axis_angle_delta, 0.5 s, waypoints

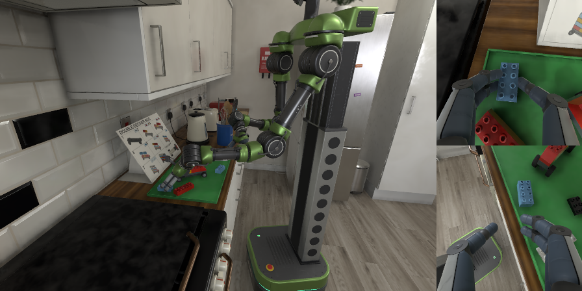R 374 2 974, 38 47 -80, 86 -49 12, 38, tips 0 -28 145, 12 27 147, -12 27 147. L 728 217 939, 64 -3 -77, -19 -97 -12, 24, tips 0 20 144, 12 -20 146, -12 -21 146. Base. Camera 558 1092 1460, -8 -93 -35, -100 9 0

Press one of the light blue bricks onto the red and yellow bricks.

right position: 0.0 0.0 0.0; gripper: 3.8; thumb: 0.0 0.0 0.0; index: 0.0 0.0 0.0; middle: 0.0 0.0 0.0
left position: -2.6 -3.7 5.5; rotation: 0.13 -0.19 0.97 10.6; gripper: 0.8; thumb: 0.0 -2.5 -1.2; index: 0.0 2.3 -0.9; middle: 0.0 2.4 -1.0
base: 0.0 0.0 0.0
